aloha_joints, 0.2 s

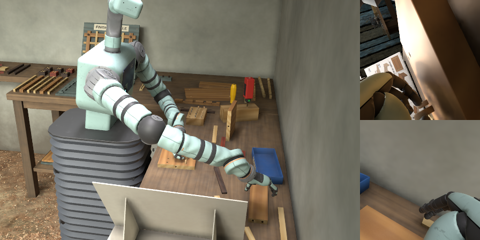R joints 68 58 -77 58 120 -30 17, 661 -312 65, 2 42 -91, 100 -4 0, 81, tips 13 -7 104, 18 87 105, 3 87 105. L joints 28 31 -60 113 45 -30 -70, 368 -64 31, 74 -47 -48, 53 85 0, 10, tips 14 -24 90, 15 -56 92, 5 -37 62. Torso joints 239. Base. Camera 549 -1581 893, -13 90 -41, 99 15 2
[0.483, 0.542, -1.039, 1.967, 0.791, -0.527, -1.219, 0.12, 0.014, -0.024, 0.090, 0.015, -0.056, 0.092, 0.005, -0.037, 0.062, 1.181, 1.007, -1.349, 1.017, 2.097, -0.523, 0.299, 1.00, 0.013, -0.007, 0.104, 0.018, 0.087, 0.105, 0.003, 0.087, 0.105, 0.239, 0.000, 0.000, 0.000]

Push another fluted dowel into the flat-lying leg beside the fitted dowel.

[0.484, 0.543, -1.037, 1.971, 0.792, -0.532, -1.216, 0.13, 0.015, -0.024, 0.090, 0.015, -0.055, 0.092, 0.005, -0.037, 0.062, 1.181, 1.007, -1.348, 1.017, 2.097, -0.523, 0.299, 1.00, 0.013, -0.008, 0.104, 0.018, 0.087, 0.105, 0.003, 0.086, 0.105, 0.239, 0.000, 0.000, 0.000]
